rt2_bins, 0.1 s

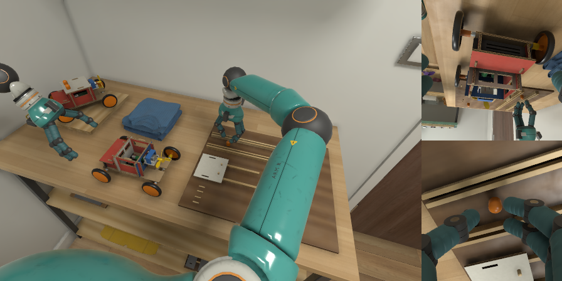R 638 -267 52, 0 0 -100, -51 -86 0, 23, tips 0 -20 146, 12 19 147, -12 19 146. L 516 192 139, -4 -57 -82, 100 -7 0, 120, tips 0 69 145, 12 -68 146, -12 -68 146. Base. Camera 40 -194 621, 71 -1 -71, 2 -100 3

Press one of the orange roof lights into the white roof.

0 128 128 123 128 128 128 213 128 128 128 128 128 128 128 128 128 128 128 128 128 128 128 14 128 128 128 128 128 128 128 128 128 128 128 128
